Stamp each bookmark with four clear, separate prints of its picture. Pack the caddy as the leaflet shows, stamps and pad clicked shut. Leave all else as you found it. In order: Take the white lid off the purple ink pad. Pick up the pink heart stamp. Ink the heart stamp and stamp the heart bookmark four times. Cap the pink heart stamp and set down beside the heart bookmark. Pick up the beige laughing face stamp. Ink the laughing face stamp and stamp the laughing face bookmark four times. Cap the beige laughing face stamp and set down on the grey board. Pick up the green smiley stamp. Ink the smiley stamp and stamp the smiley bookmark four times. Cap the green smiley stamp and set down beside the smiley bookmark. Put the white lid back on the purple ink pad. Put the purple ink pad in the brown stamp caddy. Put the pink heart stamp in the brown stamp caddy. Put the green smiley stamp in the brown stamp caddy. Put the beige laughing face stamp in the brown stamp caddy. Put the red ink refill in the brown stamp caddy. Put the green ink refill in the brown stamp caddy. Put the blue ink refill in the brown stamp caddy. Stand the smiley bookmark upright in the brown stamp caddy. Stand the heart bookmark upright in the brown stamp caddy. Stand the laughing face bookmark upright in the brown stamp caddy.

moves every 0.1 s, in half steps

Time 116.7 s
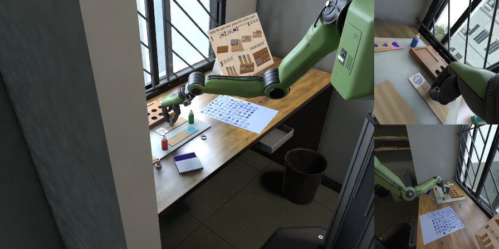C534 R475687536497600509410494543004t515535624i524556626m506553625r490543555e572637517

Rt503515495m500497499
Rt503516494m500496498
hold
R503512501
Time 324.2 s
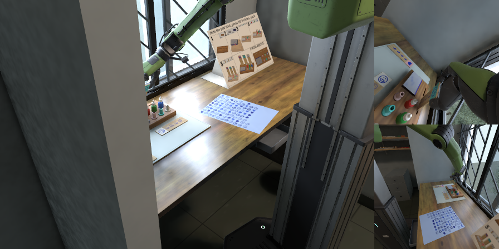C534 R450657549467594506434482427023t513520624i515572626m507545563r489543556e527562554

R529516469t503515497
R519512477
R507508491
R500508500503500503500
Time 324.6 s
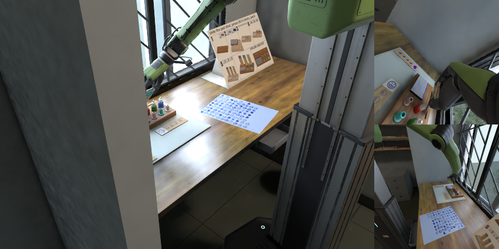C534 R454659544469595505434482427024t515520624i515572626m507545563r489543556e529563555

R497510503504500505500
R496510501
R496504501501502504500
R489496511
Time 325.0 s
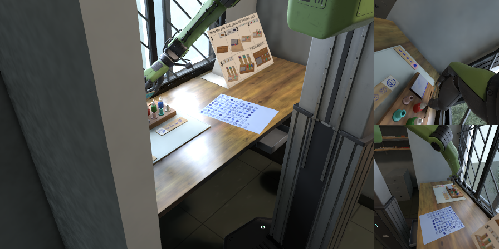C534 R453661545467594506434482427025t515519624i515573626m507545563r489543556e530565553

R483486522503502503500
R474484527503500503500
R471484531506502504500
R471490531507502508500
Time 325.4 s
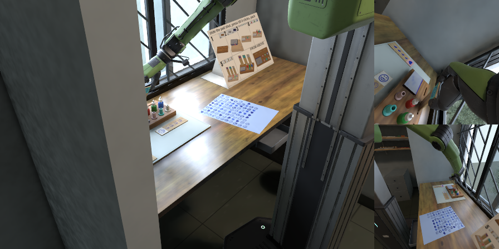C534 R448658550464593509434482427025t515519624i515573626m507545563r489543556e527564553

R473494530508502510500
R472496528509504512500
R472498526511504511500
R477498522511502511500
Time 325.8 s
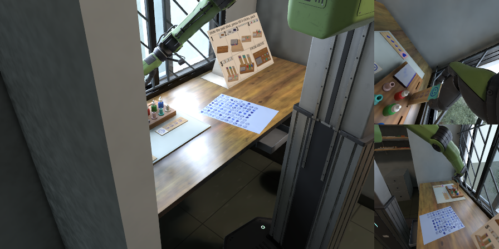C534 R442656556458589516434482427025t515519624i515573626m507545563r489543556e525566551

R483498517507502508500
R491498510
R500496506
R508498510499500498500
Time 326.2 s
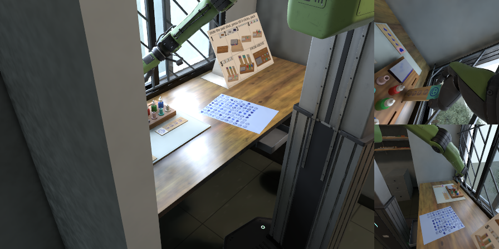C534 R440656559455587519434482427025t516519624i515573626m507545563r489543556e525568550

R511500511t500517497
R504504505504500499500
R493506494513502499500
R486510480523502499500
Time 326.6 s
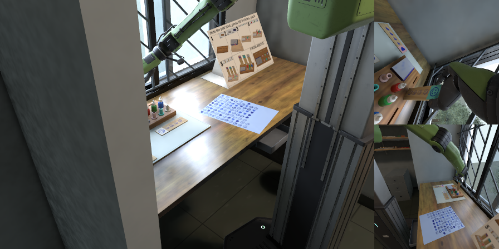C534 R441657560456587521434485427025t515519624i515573626m507545563r489543556e525567551

R480510471532502500500
R483508474526502500500
R491508484516500502500
R498506494507500502500
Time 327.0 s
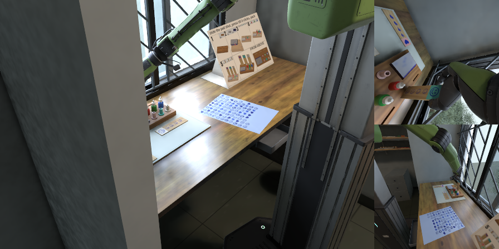C534 R438659556456582536433497426025t515519624i515573626m507545563r489543556e525568550

hold
hold
hold
hold
R502506499501500502500
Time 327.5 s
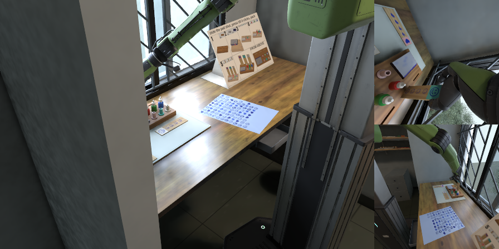C534 R438659555456582537433498426025t515519624i515573626m507545563r489543556e525568550

R502512499503500503500t500513498i502487498
Rt500504499i501496499
Rt500499500i500501500
Rt501498500i500502500
Rt501497500i500503500
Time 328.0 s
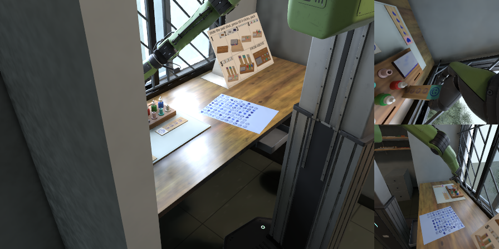C534 R438660555455581538433498426028t514517624i515575626m507545563r489543556e526570549

Rt501496500i500504500
Rt500495500i500506500m500499505r500498504
Rt500497500i500504499m500498507r500499505
Rt500499500m500499507r500500506
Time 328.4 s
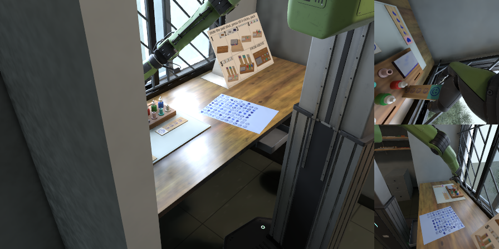C534 R438660555455581538433498426035t515512624i515581626m507543567r489541559e526570549

R500500500m500500506r501499506
hold
Rm500501503r500499503
hold
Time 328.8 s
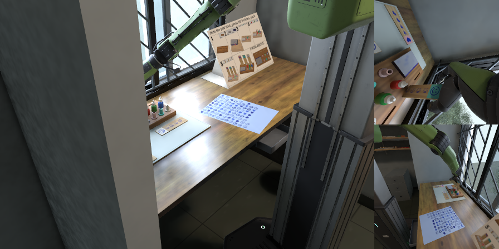C534 R438661556455581538433498426035t515512624i515581625m507543573r490540565e526570549

Rr500500501
hold
R503498497497500499500
R513488489493500494500
